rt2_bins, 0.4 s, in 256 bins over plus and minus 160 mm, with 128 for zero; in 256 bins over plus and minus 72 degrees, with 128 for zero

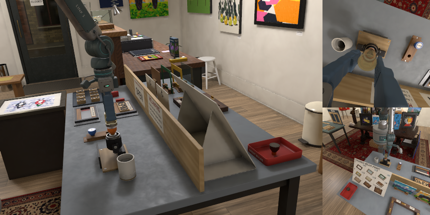R 589 -23 177, 1 0 -100, 55 84 0, 41. Base. Camera -1 -817 559, 69 63 -36, 65 -76 -7

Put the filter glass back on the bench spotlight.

0 127 128 123 128 128 128 160 128 128 128
